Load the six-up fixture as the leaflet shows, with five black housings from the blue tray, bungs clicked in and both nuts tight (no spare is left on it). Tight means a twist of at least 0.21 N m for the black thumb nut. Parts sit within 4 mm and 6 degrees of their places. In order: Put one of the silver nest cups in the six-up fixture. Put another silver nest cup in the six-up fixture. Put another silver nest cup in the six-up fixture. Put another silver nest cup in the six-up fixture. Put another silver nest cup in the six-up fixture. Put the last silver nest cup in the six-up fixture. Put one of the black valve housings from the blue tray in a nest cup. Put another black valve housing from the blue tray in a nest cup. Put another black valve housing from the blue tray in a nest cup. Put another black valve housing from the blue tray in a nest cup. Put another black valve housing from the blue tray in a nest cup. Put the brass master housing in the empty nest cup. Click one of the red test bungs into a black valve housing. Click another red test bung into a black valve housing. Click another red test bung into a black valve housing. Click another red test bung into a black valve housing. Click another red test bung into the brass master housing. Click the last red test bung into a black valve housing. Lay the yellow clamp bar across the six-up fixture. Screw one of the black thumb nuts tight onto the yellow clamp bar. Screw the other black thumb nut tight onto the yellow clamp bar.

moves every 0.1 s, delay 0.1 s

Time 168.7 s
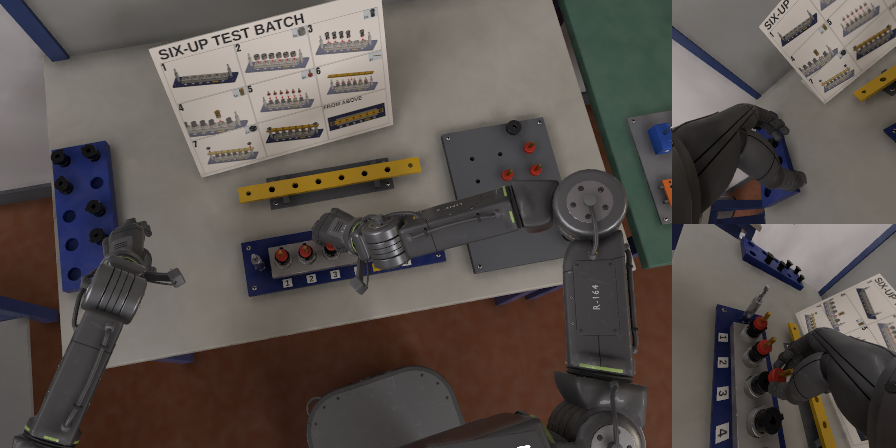C575 R498771312500600500414500550015t513524604i520552606m505552606r491536547l482535543e589700307 L421747303500600500530500405052t512493604i520428605m505428605r492466555l482467550e408701207

R501502498
R500505498t500509498m500495498
R501506498501500500500t500513497i499496499m500494498
R501507499t501518494i498493498m500491496
R501507499t501519494
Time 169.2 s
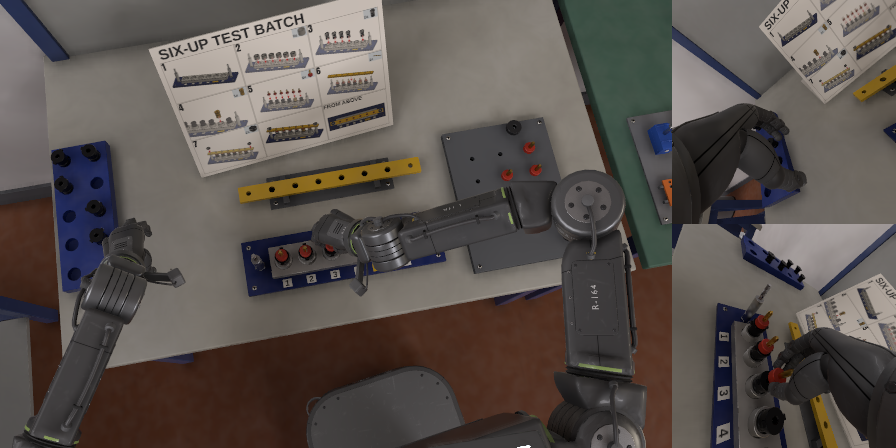C575 R498772312500600501414500550015t513524605i520552605m505552606r491536547l482535543e589702307 L421747303500600500530500405052t512493604i520428605m505428605r492466555l482467550e408701207

R501507500t501516495
R501507499t501515495
R502507499t501514496i499494498m499492497
Rt501514496
hold
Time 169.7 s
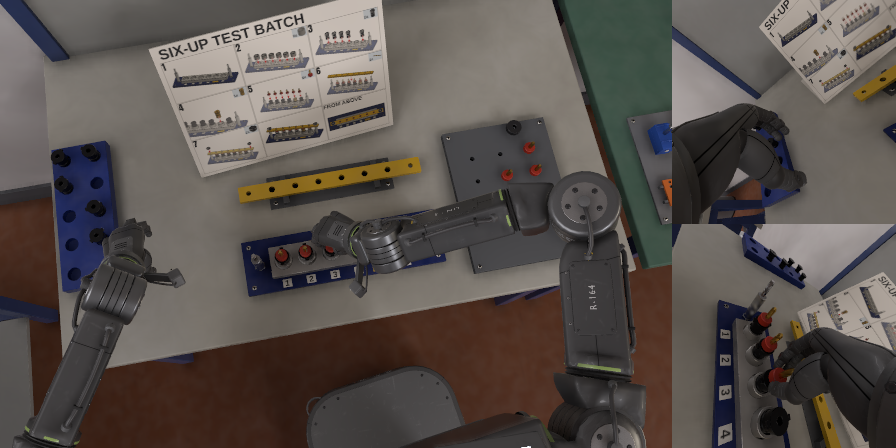C575 R498774312500600501413499550015t513524604i520551605m505552605r491536547l482535543e588703307 L421746303500600500530500405052t512493604i520428605m505428605r492466555l482467550e408701207

Rt501516495i499494498m500492497
hold
hold
R501505500t501517494i499493498m500491496
R501507500t501518494
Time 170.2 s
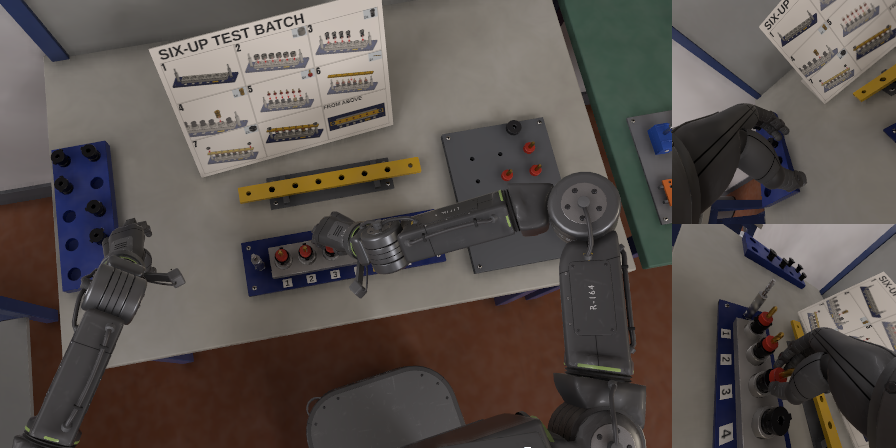C575 R498774312500600501414499550015t513524604i520551605m505552605r491536547l482535543e588704308 L421747303500600500530500405052t512493604i520428605m505428605r492466555l482467550e408701207

R501509500i499492498
R502511500t501520494m500490496
Rt502521493i498491497m500489496
Rt502520493i498492497m500490496
Rt501519494
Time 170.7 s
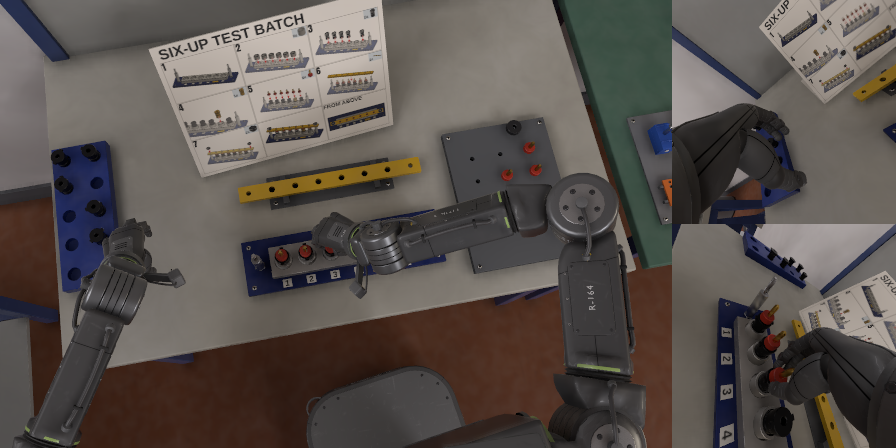C575 R498776312500600502413499550014t513524604i520551605m506551604r491536547l482535543e588705308 L421746303500600500530500405052t512493604i520428605m505428605r492466555l482467550e408701208

Rt501518494i499493498m499491497
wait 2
R502503500t501510498i499497499m500496499
R502500500500501500500t501500500i499500500m501500500
R502499500t500499500i500501500m501501500
R501498499t500498500i500502500m500501500
R502491499t500498500i500502500m500502500
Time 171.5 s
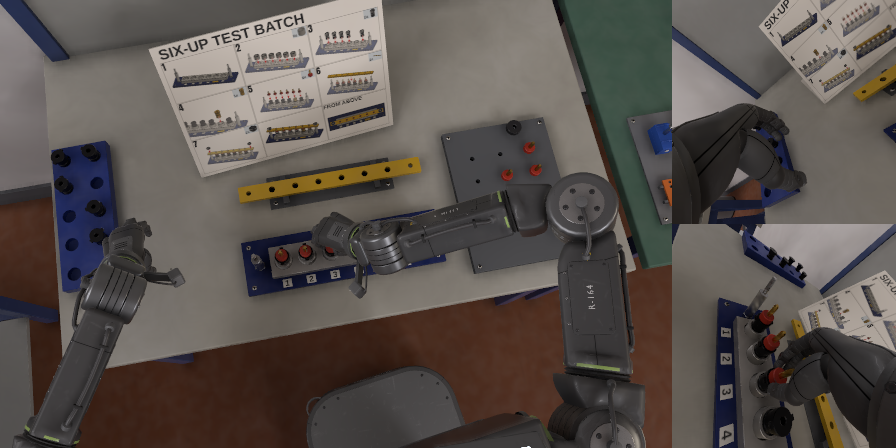C575 R498776312500600502414499551018t513522604i520552605m506552605r491536547l482535543e588705308 L420747303500600500530500405052t512493604i520428605m505428605r492466555l482467550e408701208

R502482499t500498500i500503500m500503500
R504469500t500492500i500509500m500510500r500500501l500499503e504477498
R509461502t500489500i500514500m500514500r500498505
R527465510t500491500r500499504l501498505
R546474519l500500503
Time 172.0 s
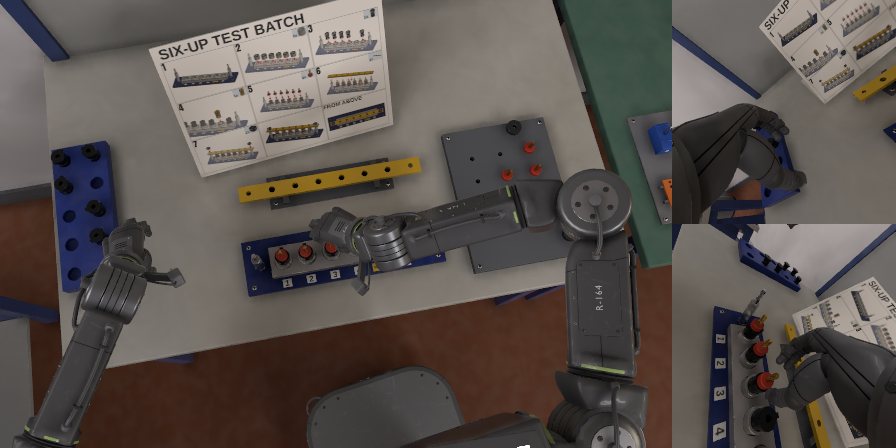C575 R499766312500600502414499551038t512513605i520563605m505564605r491535550l481534545e590699307 L421747303500600500530500405052t512493604i520428605m505428605r492466555l482467550e408702207

R562484526r500498503l500500502e560486486
R569490528r500498503l500500501
R572494529r500499503l500500501
R572496530l500500501
R572497530
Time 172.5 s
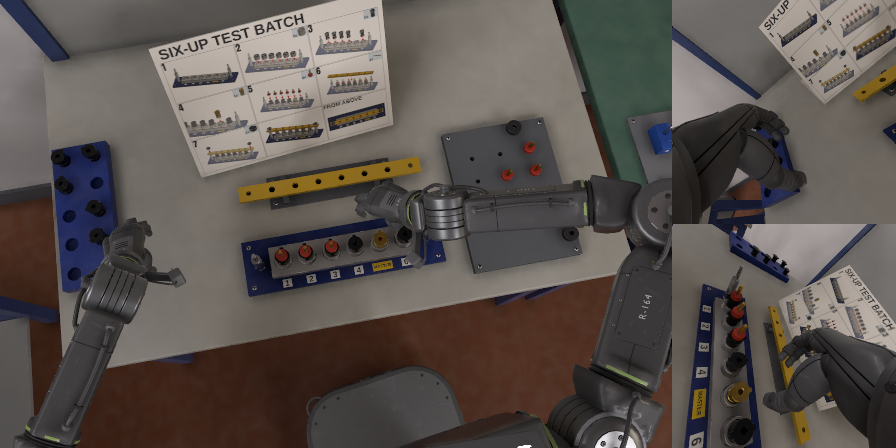C575 R525761324499600502414498551045t512510604i520568605m505568605r491533554l481534548e617694300 L421746303500600500530500405052t512493604i520428605m505428605r492466555l482467550e408702207

R572498530r500501501l501500501e553503470
R572499530e547506470
R572500530e542509470
R571501530499500499500l500499501e537510471
R571502530
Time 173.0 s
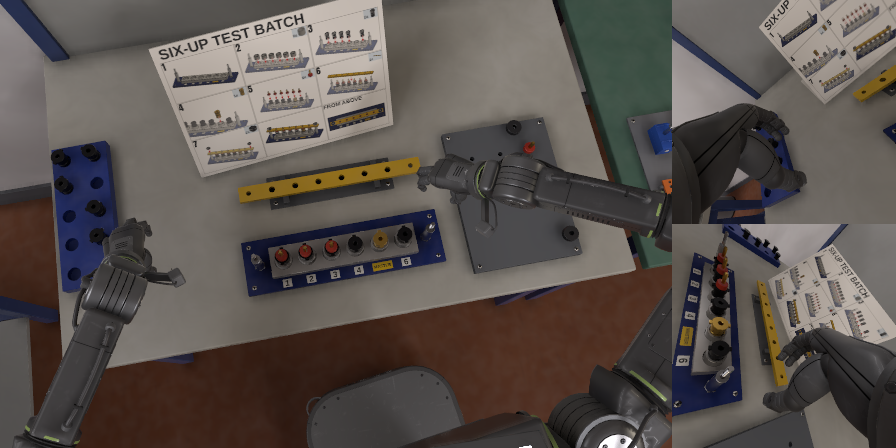C575 R550760334499600502414499551045t512510604i520568605m505568605r491534555l482534549e633696290 L421746303500600500530500405052t512493604i520428605m505428605r492466555l482467550e408701207

R571504530
R571507529
R570513529
R565521527500500500500
R551532521
